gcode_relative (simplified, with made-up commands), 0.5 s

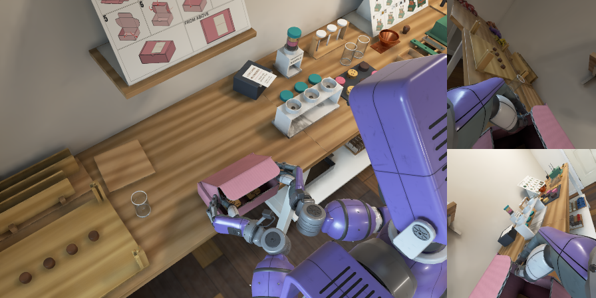R 436 -95 118, 93 26 -25, 24 -97 -11, 0, tips 14 38 125, 21 52 125, 3 54 126, -12 51 121. L 448 106 117, 90 -36 -25, -34 -93 10, 0, tips 14 -40 124, 22 -52 125, 4 -54 125, -12 -52 121. Base. Camera 19 439 1121, 46 -37 -81, -61 -79 2

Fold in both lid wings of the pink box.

T1 G91 G1 X0.0 Y0.0 Z0.0 A-0.1 B-0.3 C-0.1 S15.0
T1 M100 (thumb) -0.2 -14.9 1.5
T1 M100 (index) 0.2 16.1 1.1
T1 M100 (middle) 0.0 12.3 0.2
T1 M100 (ring) 0.0 12.3 0.3
T2 G91 G1 X-0.4 Y-0.2 Z-0.1
